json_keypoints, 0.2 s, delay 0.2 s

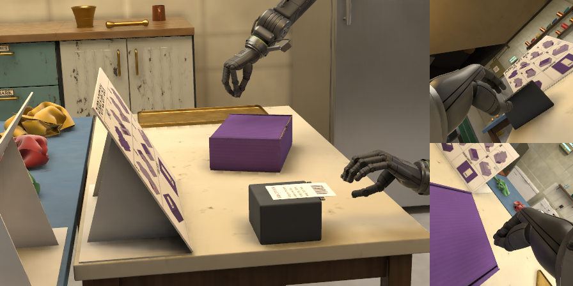R 590 -57 149, 10 9 -99, 75 65 14, 0, tips 11 34 104, 18 41 105, 3 42 104, -10 42 102, -23 44 92. L 272 438 82, 83 31 -47, -44 -17 -88, 26, tips 13 -20 104, 17 -58 106, 4 -59 105, -10 -59 102, -23 -60 92. Base. Camera 214 1699 497, 23 -94 -26, -97 -23 -3
{"right": {"points": [577.4, -67.5, 267.4, 582.4, -63.2, 147.2, 597.3, -50.2, 149.9], "thumb": [11.5, 34.3, 104.3], "index": [17.7, 41.0, 105.0], "middle": [3.1, 42.4, 104.4], "ring": [-10.5, 41.9, 102.4], "little": [-23.1, 43.6, 91.8]}, "left": {"points": [173.2, 401.1, 138.2, 262.2, 434.1, 61.3, 282.5, 441.8, 101.8], "thumb": [12.7, -20.1, 104.3], "index": [17.5, -58.3, 105.5], "middle": [3.6, -58.9, 105.2], "ring": [-10.4, -59.0, 102.4], "little": [-23.1, -60.4, 91.7]}, "base": [0.0, 0.0, 0.000]}

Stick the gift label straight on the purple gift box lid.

{"right": {"points": [577.4, -67.6, 267.6, 582.3, -63.3, 147.3, 597.2, -50.3, 150.0], "thumb": [12.6, 40.5, 102.6], "index": [17.7, 40.9, 104.7], "middle": [3.1, 42.1, 104.2], "ring": [-10.5, 41.8, 102.4], "little": [-23.2, 43.6, 91.8]}, "left": {"points": [199.1, 410.4, 135.8, 288.2, 443.4, 59.0, 308.4, 451.1, 99.5], "thumb": [12.8, -19.9, 104.4], "index": [17.4, -58.4, 105.5], "middle": [3.7, -59.0, 105.1], "ring": [-10.4, -59.1, 102.3], "little": [-23.1, -60.6, 91.7]}}
